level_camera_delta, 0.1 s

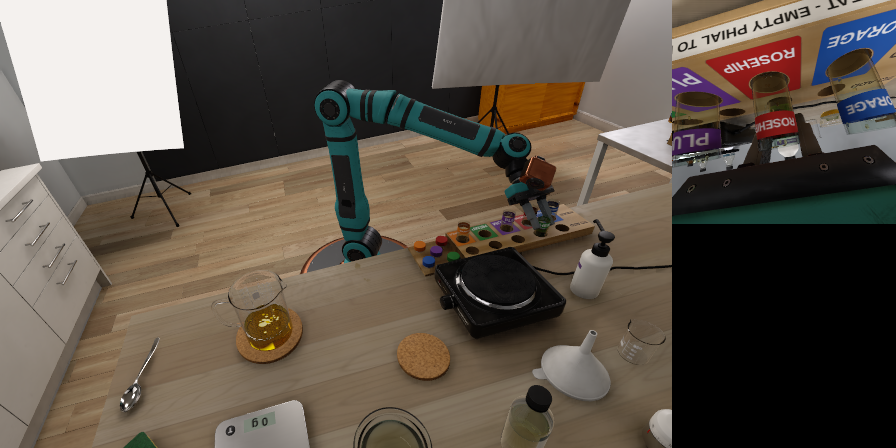R 491 638 791, 18 61 -77, 97 0 23, 31. Base. Camera 1603, -7 59 81, 99 12 0

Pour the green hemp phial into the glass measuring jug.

R500494500500500500469 B500500500
